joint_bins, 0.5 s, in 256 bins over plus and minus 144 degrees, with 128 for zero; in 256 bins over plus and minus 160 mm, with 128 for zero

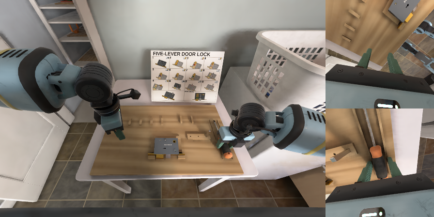R joints 97 60 -86 118 -107 82 59, 430 -281 776, 0 1 -100, 0 -100 -1, 44. L joints 135 40 -106 120 97 -79 8, 428 153 909, 0 0 -100, -94 -34 0, 46. Torso joints 376. Base. Head 0 48. Camera 204 0 1276, 67 0 -74, 0 -100 0

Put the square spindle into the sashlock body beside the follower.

132 129 132 131 133 134 128 103 128 128 128 128 128 128 128 107 128 128 128 128 128 128
